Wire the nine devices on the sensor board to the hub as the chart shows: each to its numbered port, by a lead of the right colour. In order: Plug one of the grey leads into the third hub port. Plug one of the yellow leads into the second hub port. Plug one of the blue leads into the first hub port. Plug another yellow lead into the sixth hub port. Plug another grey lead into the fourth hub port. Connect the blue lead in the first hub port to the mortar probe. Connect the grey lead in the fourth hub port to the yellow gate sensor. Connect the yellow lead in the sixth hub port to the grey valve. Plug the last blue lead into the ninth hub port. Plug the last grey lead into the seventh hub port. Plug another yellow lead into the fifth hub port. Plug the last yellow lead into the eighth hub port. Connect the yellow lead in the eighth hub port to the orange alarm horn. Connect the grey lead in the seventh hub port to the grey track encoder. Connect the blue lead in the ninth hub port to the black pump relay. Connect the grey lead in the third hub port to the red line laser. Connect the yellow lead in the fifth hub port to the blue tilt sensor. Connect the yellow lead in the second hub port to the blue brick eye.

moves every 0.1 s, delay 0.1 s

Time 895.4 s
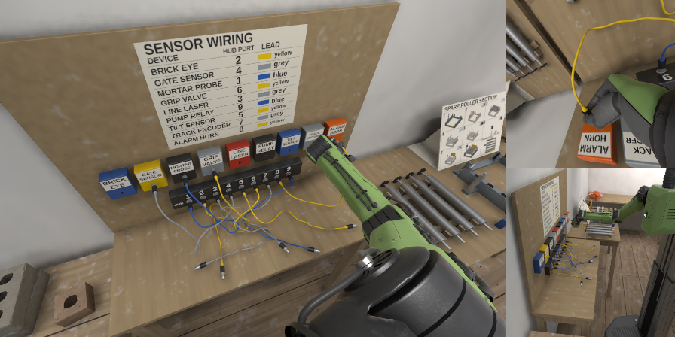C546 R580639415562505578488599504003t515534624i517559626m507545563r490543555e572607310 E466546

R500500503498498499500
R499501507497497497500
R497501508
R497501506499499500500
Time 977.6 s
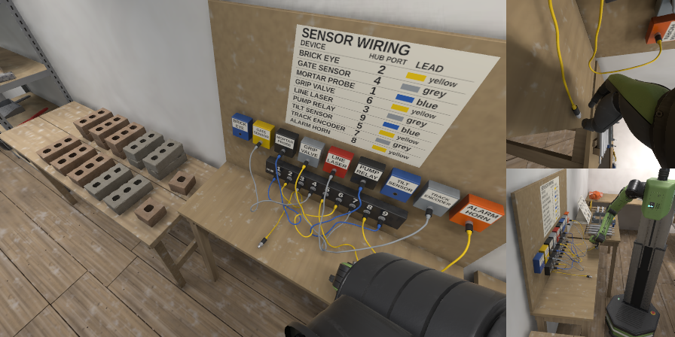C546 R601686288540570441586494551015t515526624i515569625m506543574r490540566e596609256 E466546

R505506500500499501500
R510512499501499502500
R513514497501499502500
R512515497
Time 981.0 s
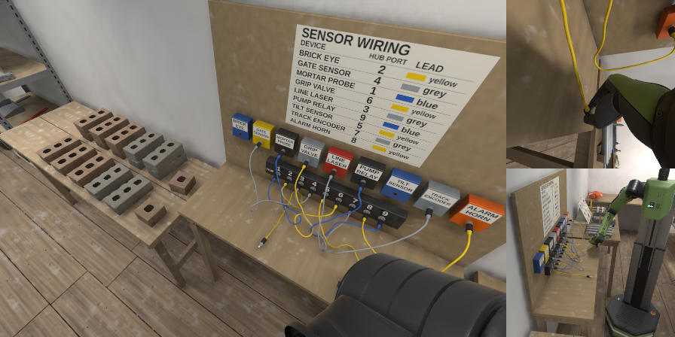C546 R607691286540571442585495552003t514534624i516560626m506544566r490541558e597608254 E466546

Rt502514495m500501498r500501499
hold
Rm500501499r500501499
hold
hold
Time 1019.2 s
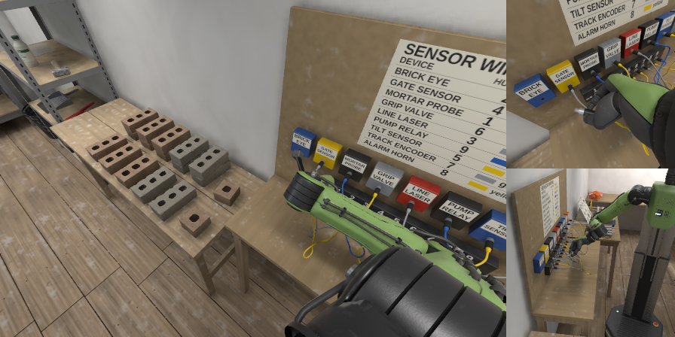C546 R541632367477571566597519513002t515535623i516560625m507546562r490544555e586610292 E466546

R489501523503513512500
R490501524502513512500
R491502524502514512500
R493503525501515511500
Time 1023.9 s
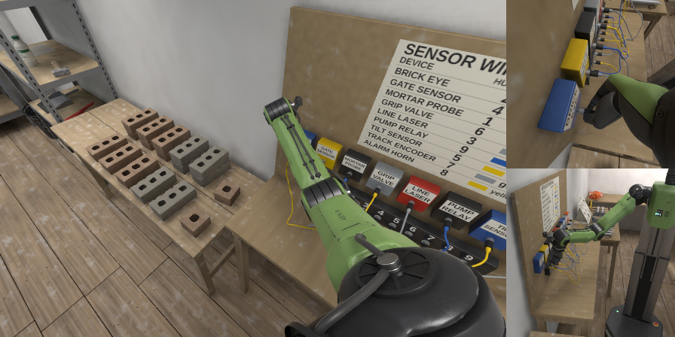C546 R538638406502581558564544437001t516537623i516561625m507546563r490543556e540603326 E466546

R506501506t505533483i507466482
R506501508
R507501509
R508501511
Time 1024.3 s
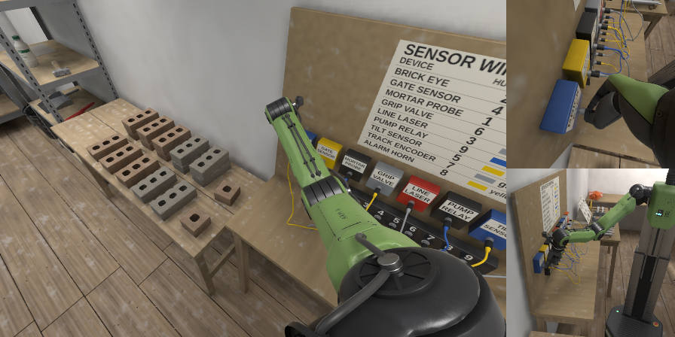C545 R540638407502582558564544437000t514538623i515561625m507546563r490543556e541602328 E466546

R507502511
R505502509501500500500
Rt507531484
R503502505
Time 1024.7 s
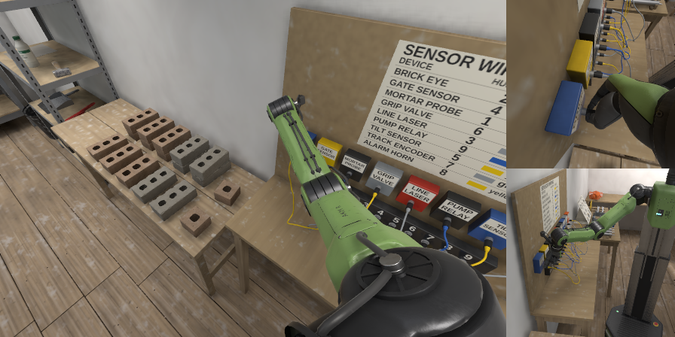C545 R541638409501582558563544436000t512539622i515561625m507546563r490543556e541601329 E466546

R500502501
R499503499
R498502498
R498502498
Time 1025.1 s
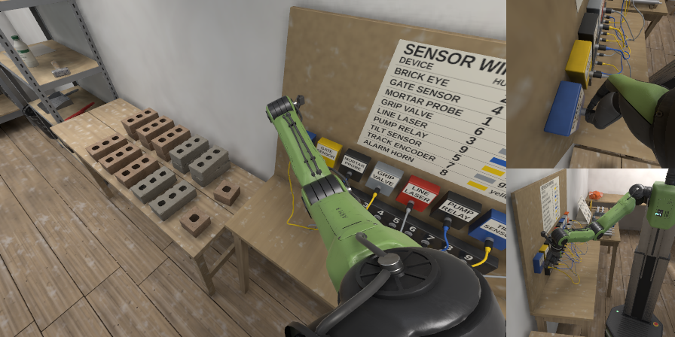C546 R540638407502581558564544437000t513538623i516561625m507546563r490543556e541602327 E466546

hold
hold
Rt504525488i504474488
Rt501509497i501491497
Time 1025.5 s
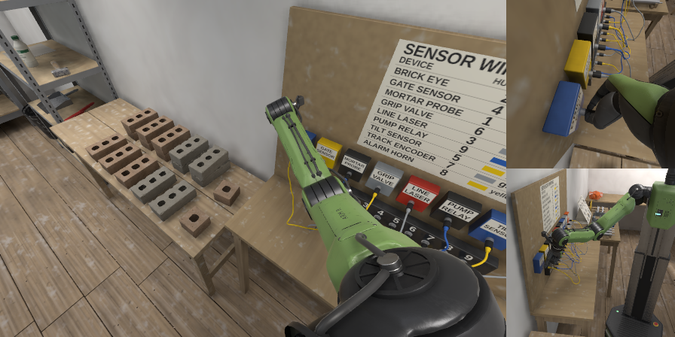C546 R539638407502581559564544437000t513538623i517560625m507546563r490543556e541603327 E466546

Rt500499500i499501500
Rt500498500i499502500
Rt500497500i500503500
Rt500497500i500503500
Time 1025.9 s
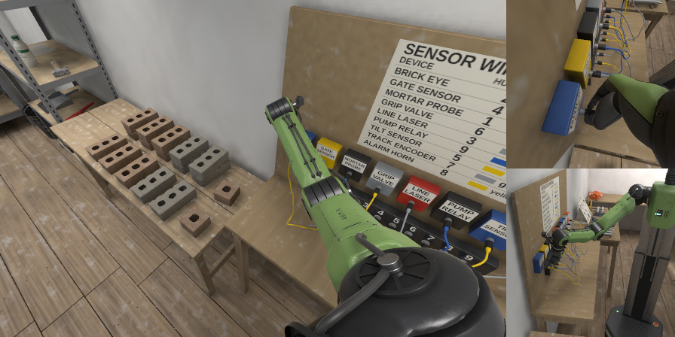C546 R539638407502581558564544437004t514535623i516563625m507546563r490543556e540603326 E466546

Rt500485501i499512500m500499505r500498504
Rt501485501i499513500m500498507r500497506
Ri499508500m499498507r500497507
Rt501495500m499500506r500499506
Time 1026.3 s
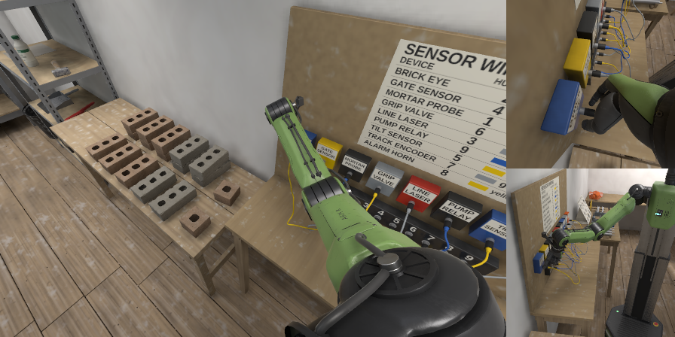C546 R539638406502581558564544437024t514520624i515576625m507543569r490540562e540603326 E466546

Rm499500505
hold
R500498499m500500502
R499493494500500499500r500500501
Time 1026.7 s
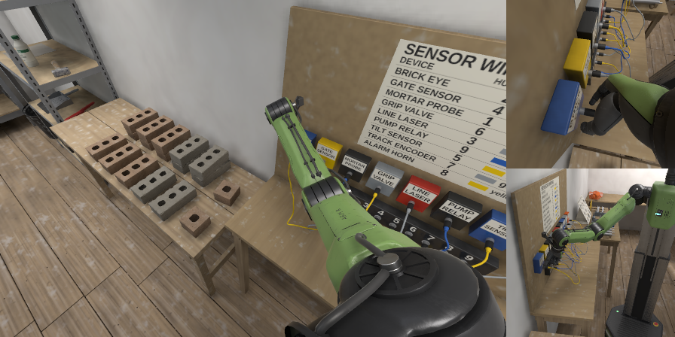C546 R539638406502581558564544437025t515519624i515576625m506543574r490540565e541603326 E466546

R498488489501499498500
R500484487506497497500
R500482486510495496500
R492482486512493498500
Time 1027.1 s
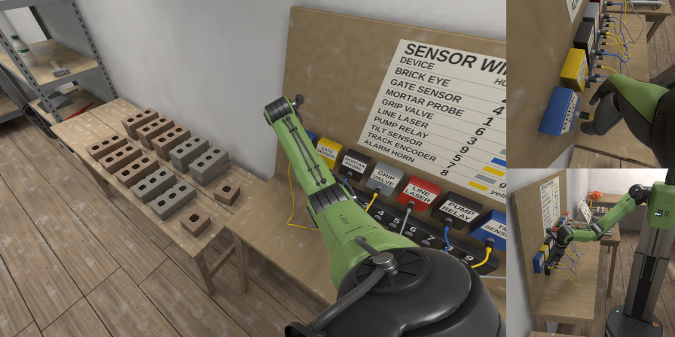C546 R539633402503578563567545441026t515519624i515576625m506544574r490540566e544606324 E466546

R481482487513491501500
R468484488513489504500
R458485489511489507500
R455487490509489509500
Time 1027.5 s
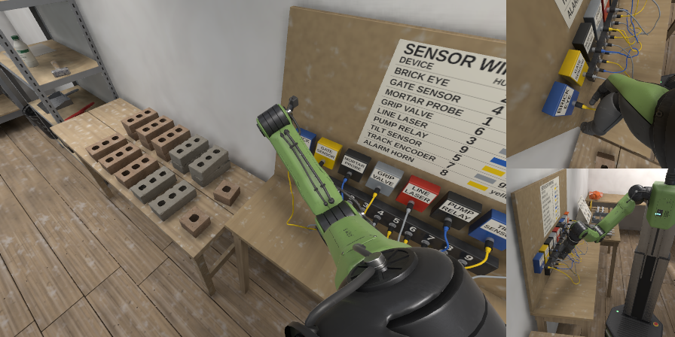C546 R526624396488562577572559464026t515519624i515576625m506544574r490540566e547614316 E466546

R456489490508490509500
R462491491507491508500
R468493492506492507500
R474495494504494506500
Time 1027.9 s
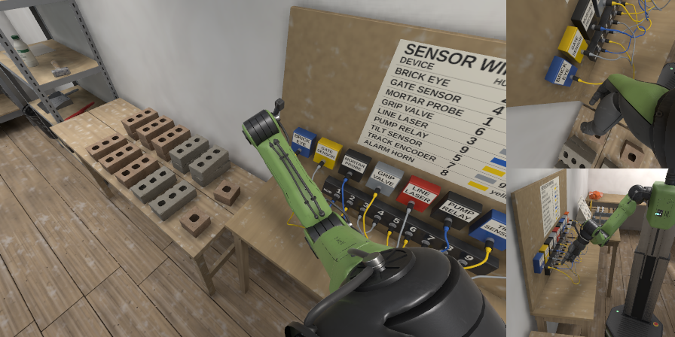C546 R509619392470551580568571480026t515519624i515576625m506544574r490540566e541618312 E466546

R481496496503496505500
R489498498
R496499499501499501500
hold
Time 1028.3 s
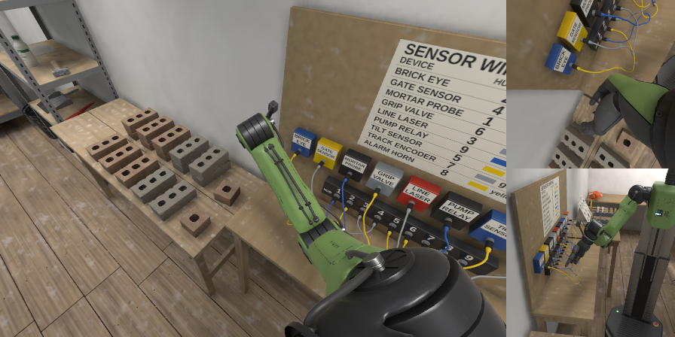C546 R504618391465547581565574485026t515519624i515576625m506544574r490540566e539619310 E466546

hold
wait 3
R500500499
hold
hold
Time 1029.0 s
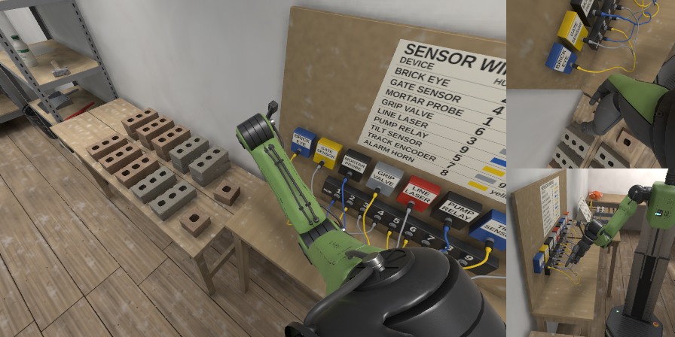C546 R504618391464547581565574485026t515519624i515576625m506544574r490540566e539619310 E466546

hold
hold
hold
hold
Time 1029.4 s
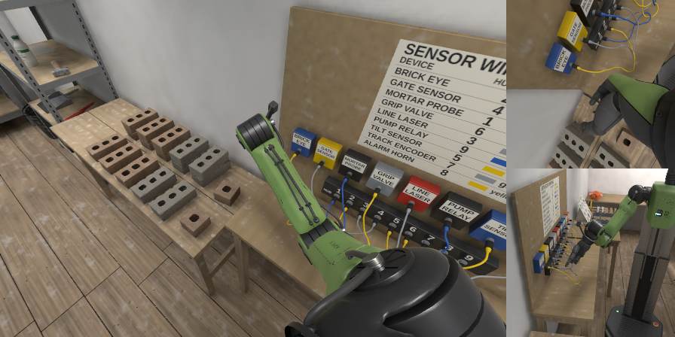C546 R504618391464547581565574485026t515519624i515576625m506544574r490540566e539619310 E466546

hold
hold
hold
hold
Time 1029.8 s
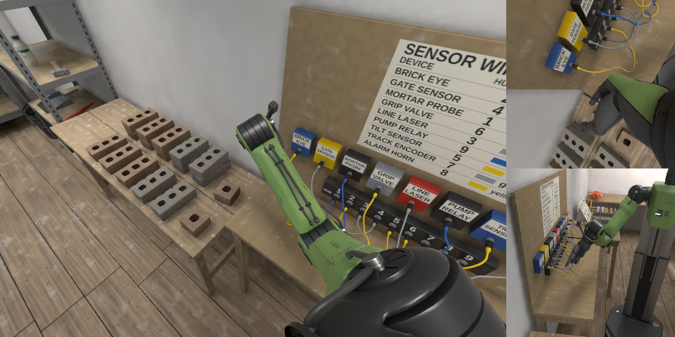C546 R504618391464547581565574485026t515519624i515576625m506544574r490540566e539619310 E466546

done
